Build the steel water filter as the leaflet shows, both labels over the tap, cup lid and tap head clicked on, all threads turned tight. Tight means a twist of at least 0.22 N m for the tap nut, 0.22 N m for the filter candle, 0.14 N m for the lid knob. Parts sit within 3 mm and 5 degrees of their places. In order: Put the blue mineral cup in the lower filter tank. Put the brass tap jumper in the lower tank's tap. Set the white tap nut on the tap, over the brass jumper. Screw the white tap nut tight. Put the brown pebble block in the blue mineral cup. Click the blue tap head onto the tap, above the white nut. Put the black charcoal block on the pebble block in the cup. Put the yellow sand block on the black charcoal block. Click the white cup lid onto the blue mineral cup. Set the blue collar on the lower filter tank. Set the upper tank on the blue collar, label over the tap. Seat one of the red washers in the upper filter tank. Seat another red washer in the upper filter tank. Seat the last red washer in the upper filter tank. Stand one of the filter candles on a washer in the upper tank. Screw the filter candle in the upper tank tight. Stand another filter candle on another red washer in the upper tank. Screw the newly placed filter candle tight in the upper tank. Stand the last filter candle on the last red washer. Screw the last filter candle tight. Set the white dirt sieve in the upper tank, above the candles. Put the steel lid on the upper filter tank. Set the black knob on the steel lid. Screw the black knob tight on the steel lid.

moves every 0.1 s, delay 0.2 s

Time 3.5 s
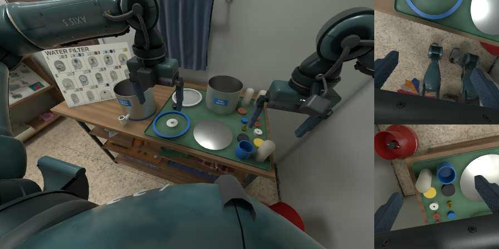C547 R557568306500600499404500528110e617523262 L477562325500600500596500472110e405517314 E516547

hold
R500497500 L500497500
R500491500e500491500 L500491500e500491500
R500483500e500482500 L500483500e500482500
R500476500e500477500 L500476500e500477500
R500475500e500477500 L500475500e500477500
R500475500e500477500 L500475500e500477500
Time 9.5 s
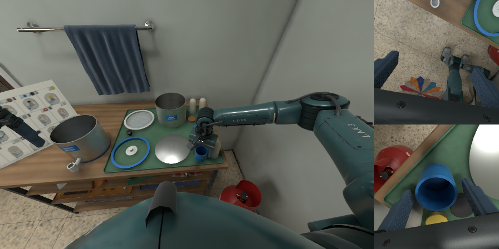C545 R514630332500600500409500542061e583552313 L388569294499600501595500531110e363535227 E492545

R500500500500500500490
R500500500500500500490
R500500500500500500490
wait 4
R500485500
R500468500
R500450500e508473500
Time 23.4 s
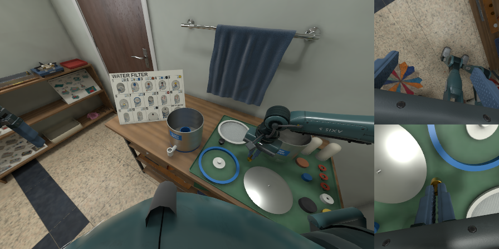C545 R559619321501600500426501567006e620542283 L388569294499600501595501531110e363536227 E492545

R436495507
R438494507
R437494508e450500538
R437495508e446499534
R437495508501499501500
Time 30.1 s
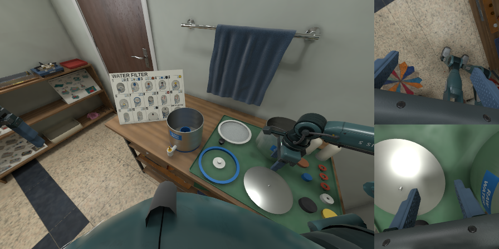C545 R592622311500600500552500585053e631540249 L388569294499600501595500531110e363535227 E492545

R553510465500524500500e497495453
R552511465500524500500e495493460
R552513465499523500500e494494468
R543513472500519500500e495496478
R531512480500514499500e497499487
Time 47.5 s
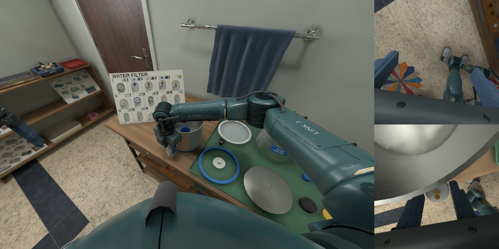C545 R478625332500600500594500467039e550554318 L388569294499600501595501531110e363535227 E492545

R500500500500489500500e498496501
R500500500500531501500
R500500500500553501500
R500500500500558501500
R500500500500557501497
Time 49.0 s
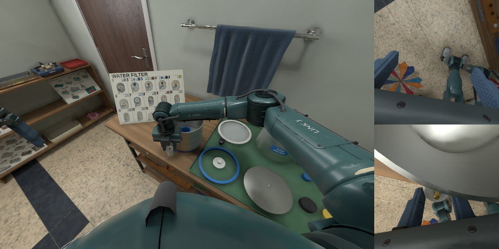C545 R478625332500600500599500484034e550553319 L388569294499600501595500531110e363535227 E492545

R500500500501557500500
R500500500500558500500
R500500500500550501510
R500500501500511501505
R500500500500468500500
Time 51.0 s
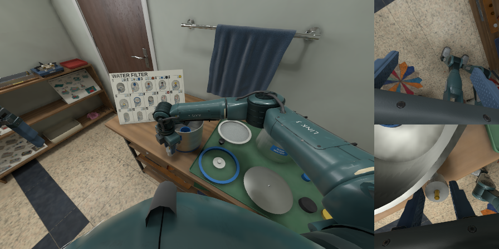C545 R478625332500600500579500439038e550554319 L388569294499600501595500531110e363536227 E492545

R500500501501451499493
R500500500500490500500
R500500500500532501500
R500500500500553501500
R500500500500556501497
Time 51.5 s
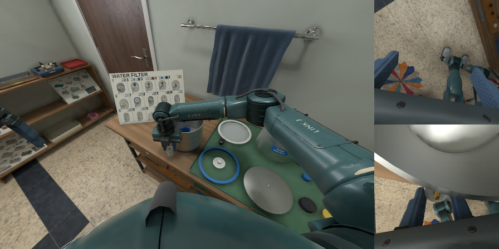C545 R478625332500600500593500464034e550553319 L388569294499600501595500531110e363536227 E492545

R500500500500557501500
R500500500500550501505
R500500500500510500500
R499500500500468500500
R499500500500447500500
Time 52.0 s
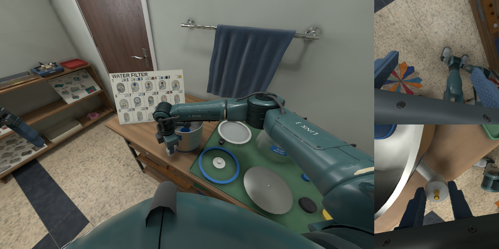C545 R478625332500600500557500418039e550555318 L388569294499600501595500531110e363536227 E492545

R500500500500444500500
R500500500500443500500
R500500500500451500492
R500500500501490500500e499495501
R500500500501531500500
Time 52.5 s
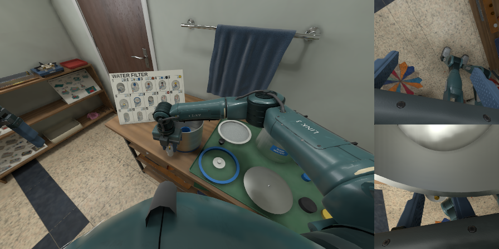C545 R478625332500600500600500496034e550553319 L388569294499600501595500531110e363536227 E492545

R500500500500553500500
R500500500500557501500
R500500500500557501500
R500500500500549501510
R500500501500511500505
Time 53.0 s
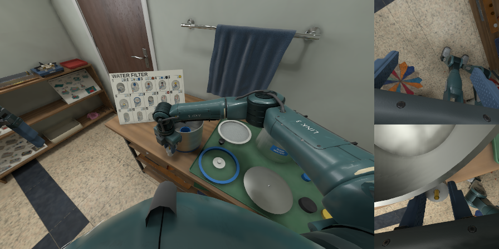C545 R478625332500600500563500422034e550554318 L388569294499600501595500531110e363536227 E492545

R500501500500469500500
R500500500500447500500
R500500500500444499500
R500500500500448499500
R500500500500456500500
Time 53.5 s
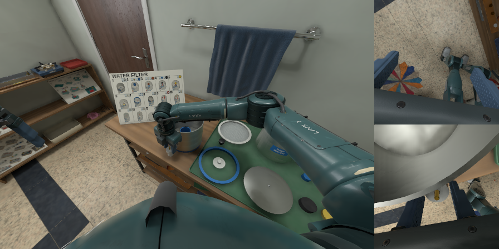C545 R478625332500600500590500457039e550554319 L388569294499600501595501531110e363535227 E492545

R500500500500473500500
hold
hold
R500500500500500500500
hold
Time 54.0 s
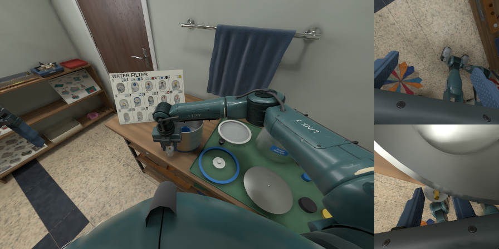C545 R478625332500600500600500498039e550553319 L388569294499600501595500531110e363536227 E492545

hold
R500500500500519500492
R500500500500538500500
R500500501500549501500
R500500501500554501500e501501500
R500500500500556501500
R500500500500549500504
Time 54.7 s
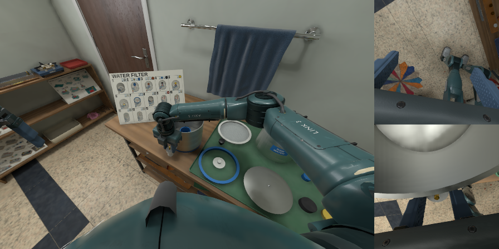C545 R478625332500600500570500429035e550554319 L388569294499600501595500531110e363535227 E492545

R500500500500510500500
R500500501500468500500
R500500500500447500500
R500500500500444500500
R500500500500443499500
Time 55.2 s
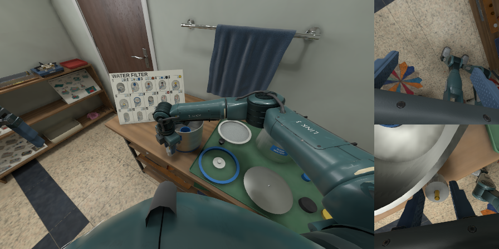C545 R478625332500600500585500447039e550554318 L388569294499600501595500531110e363535227 E492545

R500500500500450499493
R500500500500489500500
R500500500500532501500
R500500500500553501500
R500500500500557500496
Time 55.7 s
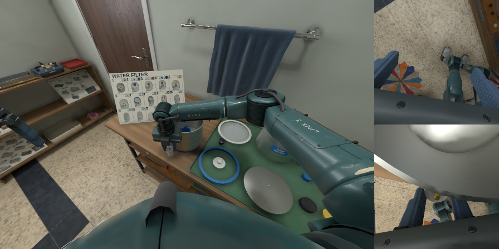C545 R478625332500600500597500474035e550553319 L388569294499600501595500531110e363535227 E492545

R500500500500557500500
R500500500500553501510e500501500
R500500500500526500504
R500500500500498500500
R499500500500484500500
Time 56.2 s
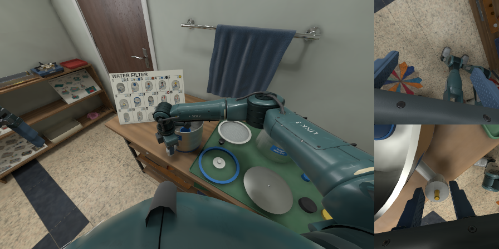C545 R478625332500600500543500410039e550555318 L388569294499600501595500531110e363536227 E492545

R500500500500481500500
R500500500500481500500
R500500500500478500500
R500500500500465500500
R500500500500451500500
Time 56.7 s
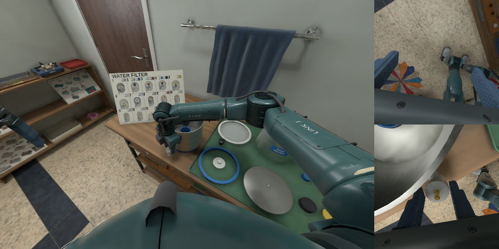C545 R478625332500600500570500429038e550554318 L388569294499600501595501531110e363536227 E492545

R500500500500445499500
R500500500501451499493
R500500500500489500500
R500500500500532501500
R500500500500553501500
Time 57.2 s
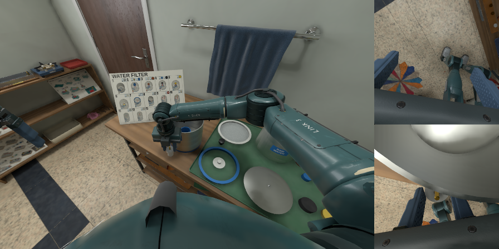C545 R478625332500600500599500484034e550553319 L388569294499600501595500531110e363536227 E492545

R500500500500557500500
R500500500500557500497
R500500500500549501505
R500500500500511501500
R500500500500469500500
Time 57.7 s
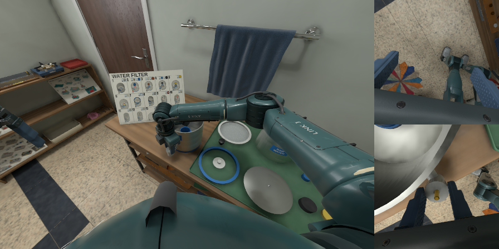C545 R478625332500600500549500413034e550555318 L388569294499600501595500531110e363536227 E492545

R500500500500448499500
R499500500500444499500
R499500500500443500500
R500500500500451500492e501494501
R501500500500490500500
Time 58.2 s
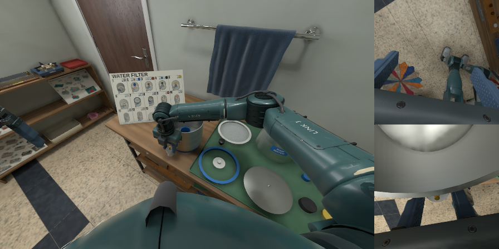C545 R477625332500600500597500477039e550554318 L388569294499600501595500531110e363536227 E492545

R500499500500532500500
R500500500500552500500
R500500500500556501500
R500500500500557501500
R500500500500550500505
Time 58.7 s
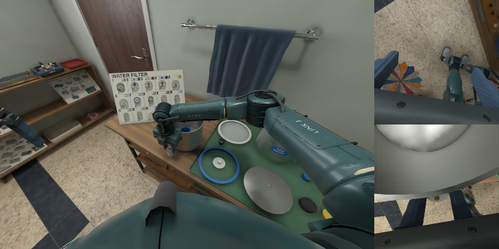C545 R478625332500600500571500429034e550554318 L388569294499600501595500531110e363535227 E492545

R500500500500511500500
R500500501500468500500
R500500500500447500500
R500500500500443500500
R500500500500443499500
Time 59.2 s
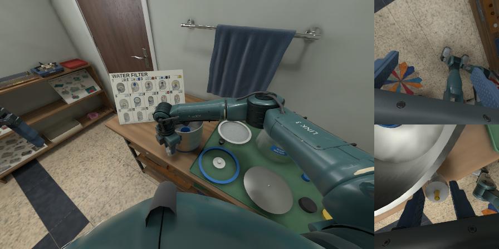C545 R478625332500600500585500447039e550554318 L388569294499600501595501531110e363535227 E492545

R500500500500450499492e498493501
R499500500500490500500
R500499500500531501500
R500499500500552501500
R500500500500557500500
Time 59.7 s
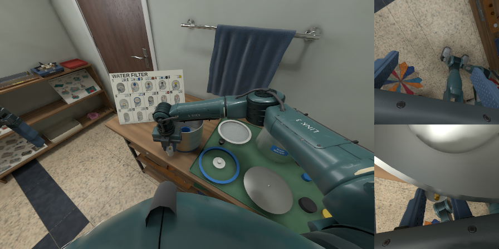C545 R478625332500600500596500474034e550553319 L388569294499600501595501531110e363535227 E492545

R500500500500557500500
R500500500500550501510
R500500500500510501505
R500500500500468500500
R500500500500448499500
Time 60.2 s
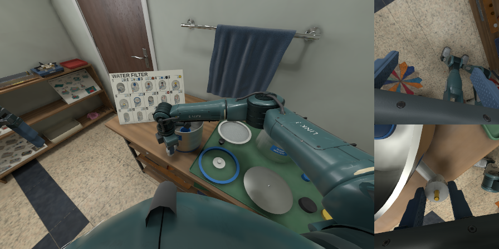C545 R478625332500600500551500414039e551555318 L388569294499600501595500531110e363536227 E492545

R499500500500444499500
R499500500500443500500
R500500500500451500492
R501500500500490500500
R501500501500532500500
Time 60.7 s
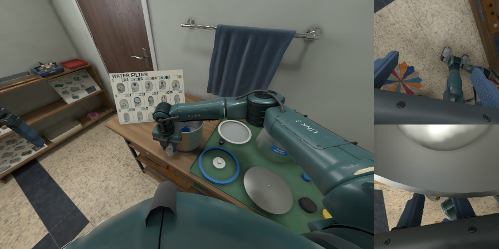C545 R478625332500600500600500496035e550553319 L388569294499600501595500531110e363536227 E492545

R501500501500553500500e500500500
R501500501500557500500
R500500501501557500500
R500500501501549500510
R500500501500511500504
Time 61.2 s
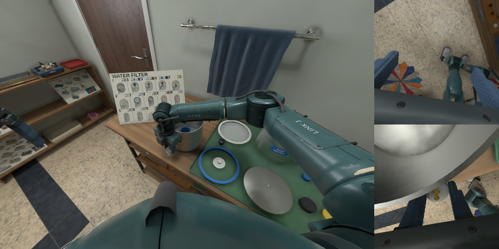C545 R478626332500600500555500417034e550554318 L388569294499600501595500531110e363536227 E492545

R500500500500468500500
R500500499500447500500
R500500499500444500500
R500500500500447500500
R500500500500456500500
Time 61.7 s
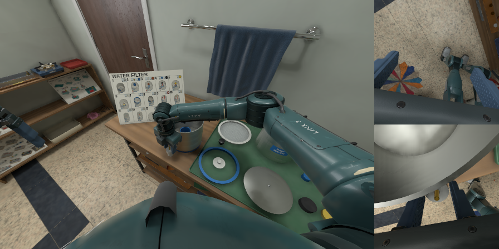C545 R478626332500600500590500457038e550554319 L388569294499600501595500531110e363536227 E492545

R500499500500473500500
hold
R500500500
hold
R500500500500503500493
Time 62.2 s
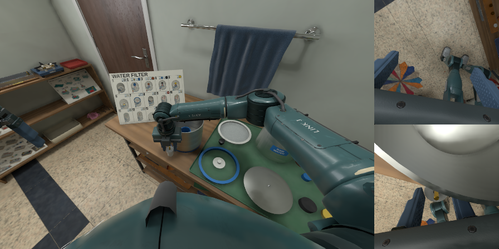C545 R478625332500600500600500498038e550553319 L388569294499600501595500531110e363536227 E492545

R500500500500518500500
R500500500500536500500
R500500500500548500500
R500500500500554500496
R500500500500557500500
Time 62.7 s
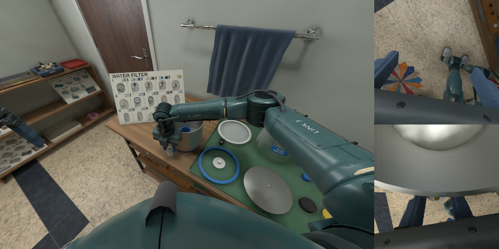C545 R478626332500600500584500445035e550554318 L388569294499600501595500531110e363536227 E492545

R500500500500549501510e500501500
R500500500500510500504
R500500500500469500500
R499500500500447500500
R500500500500443500500
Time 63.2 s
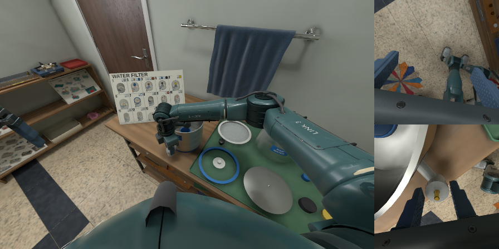C545 R478626332500600500572500431038e550554318 L388569294499600501595500531110e363536227 E492545

R500500500500443499500
R500500500500450499493
R500500500500489500500
R500500500500532501500
R500500500500553501500
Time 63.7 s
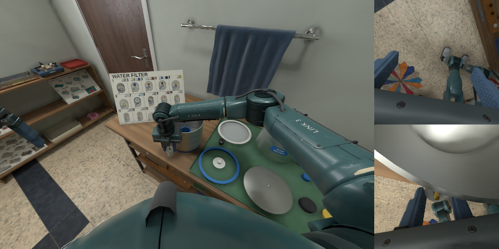C545 R478626332500600500600500491034e550553319 L388569294499600501595500531110e363536227 E492545

R500500500500557500496
R500500500500557500500
R500500500500552500510
R500500500500526500505
R500500500500498500500
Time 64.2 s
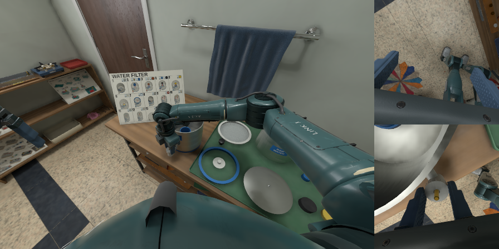C545 R478626332500600500543500410040e550555318 L388569294499600501595500531110e363536227 E492545

R500501500500484500500e500495501
R500500500500481500500
R500500500500481500500
R500500500500478500500
R500500500500465500500
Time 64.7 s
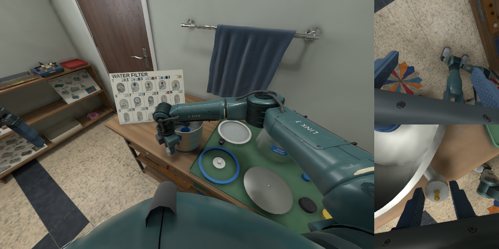C545 R478626332500600500567500426039e550554318 L388569294499600501595500531110e363536227 E492545

R500500500500451500500
R500500500500445499500
R500500500500451499492
R500500500500490500500
R500500500500532501500
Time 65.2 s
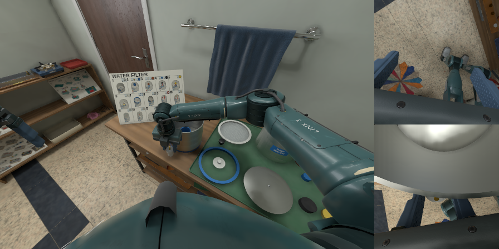C545 R478626332500600500600500493037e550553319 L388569294499600501595500531110e363536227 E492545

R500500500500553501500
R500500500500557501500
R500500500500556500500
R500500500500552500505
R500500500500493500500
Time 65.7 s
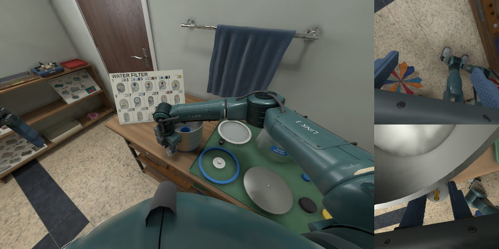C545 R478626332500600500555500417035e550555318 L388569294499600501595501531110e363535227 E492545

hold
hold
hold
hold
R499500500500500500461
R499500500500501500500
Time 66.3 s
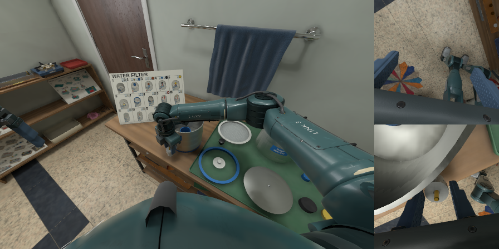C545 R478626332500600500568500427039e550555318 L388569294499600501595500531110e363536227 E492545

R500500499500506501500
R500500500500511501500
R500500500500509500500
hold
hold
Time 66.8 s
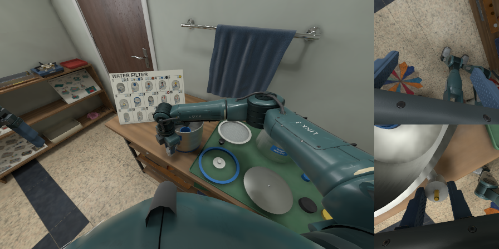C545 R478626332500600500560500420033e550555318 L388569294499600501595500531110e363536227 E492545

R500500500500503500500
R500500500500504500500
R500500500500504500500
hold
hold
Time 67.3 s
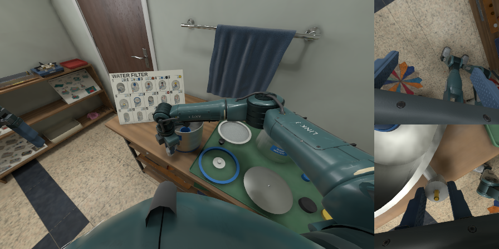C545 R478626332500600500558500418033e550555318 L388569294499600501595500531110e363536227 E492545

R500500500500501500510
R500500500500501500509
hold
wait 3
R500498500
R501487500
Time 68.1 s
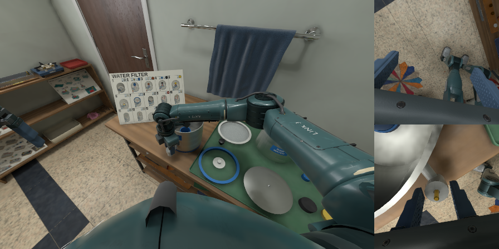C545 R478626332500600500557500418042e550555318 L388569294499600501595500531110e363536227 E492545

R504475499
R514468493499498500500
R527468486499497501526
R542472481499499501500
R553479479499504501500
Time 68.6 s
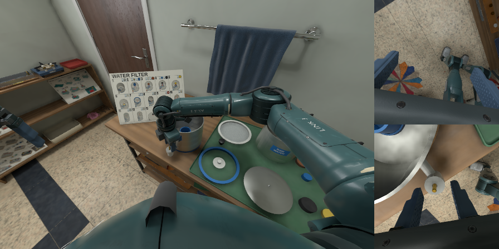C545 R484613329499600500559500419046e558549319 L388569294499600501595500531110e363536227 E492545

R560486484499512501500
R565491490498519501500e566492479
R566494494498523502500
R566495496498524502500
R566496497499526502500
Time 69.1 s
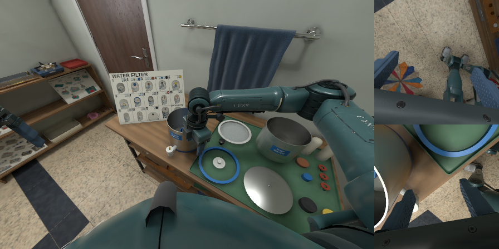C545 R515606322496600499538501407068e591544310 L388569294499600501595500531110e363535227 E492545

R567497498499527502500
R566498499499527503500
R565499499499527503500
R566499497500528503500
R565498495501528503500
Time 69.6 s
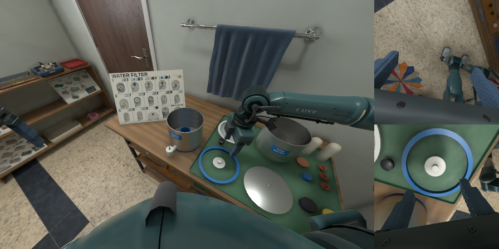C545 R546604322491600501494500400068e620543283 L388569294499600501595500531110e363535227 E492545

R566498492501529503500
R565499487501530502500
R563500481501531502500
R561503478502530502500e505494437
R561511482502524502500e500497447
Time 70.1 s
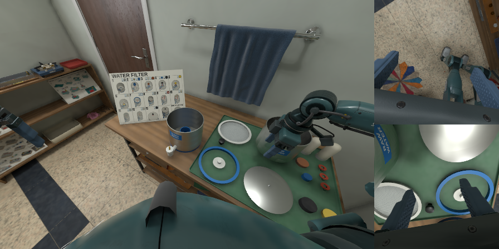C545 R584603316488599509439500421068e632539249 L388569294499600501595500531110e363535227 E492545

R560518490502515502500e498498462
R559524501502505501500e498498486
R558526511501497500500e501500504
R554528519501489500500e503505522
R550528526501485500500
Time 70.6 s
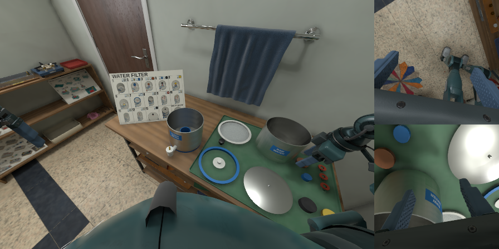C545 R616613314487598515423499436068e631538234 L388569294499600501595500531110e363535227 E492545

R540528525501485500500
R528527520500487499500
R514526511500492499500
R504524505
R500515501
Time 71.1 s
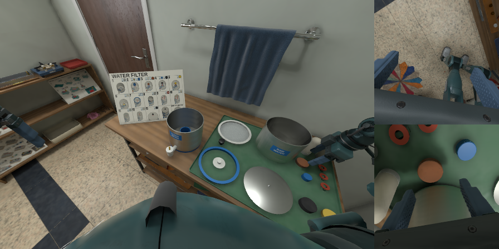C545 R634626324483598512438499421068e631541250 L388569294499600501595500531110e363536227 E492545

hold
R499501500
hold
hold
R497504501
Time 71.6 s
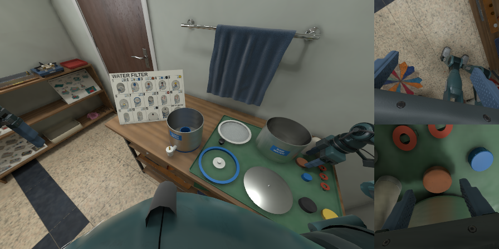C545 R634632324483598513439500421068e631541252 L388569294499600501595500531110e363536227 E492545

R496508501
R497511501
R499512500
R500511500
R500509500500500500460
